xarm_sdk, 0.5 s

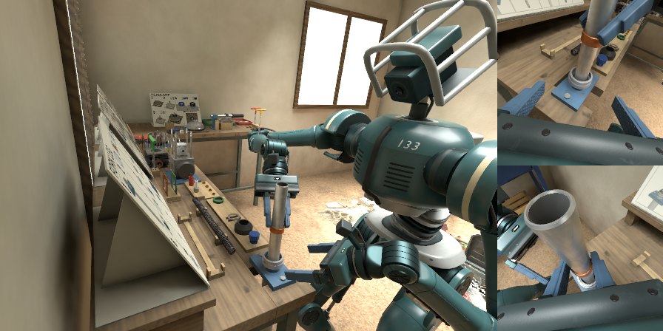R 411 -15 148, 27 71 -65, 94 -35 0, 35. L 374 54 76, 44 -76 -47, -87 -50 0, 110. Base. Camera 722 462 488, -40 -86 -33, -91 40 7
right.set_servo_cartesian([411.4, -14.7, 148.1, 179.8, -49.3, 69.7])
right.set_gripper_position(268)
left.set_servo_cartesian([373.6, 53.7, 76.1, -179.7, -62.0, -60.2])
left.set_gripper_position(850)
base.move(0.0, 0.0, 0.0)

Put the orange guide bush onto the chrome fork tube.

right.set_servo_cartesian([410.8, -15.0, 75.1, 180.5, -49.4, 69.6])
right.set_gripper_position(203)
base.move(0.0, -0.1, 0.0)
